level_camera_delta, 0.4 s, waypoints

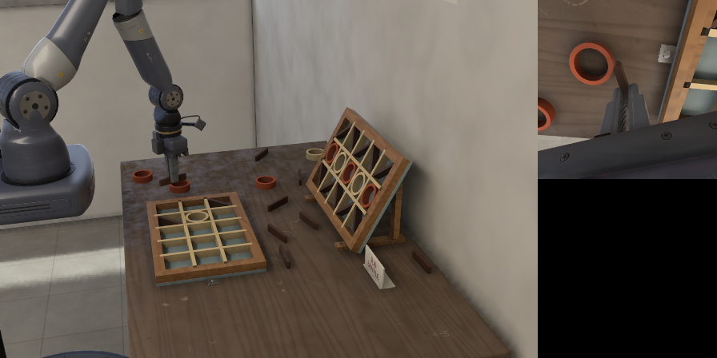R -270 694 1593, 0 100 0, 58 0 -82, 7. Base. Camera 755, -1 41 91, 100 2 0

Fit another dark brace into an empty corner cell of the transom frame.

R499503407500463500493 B500500500
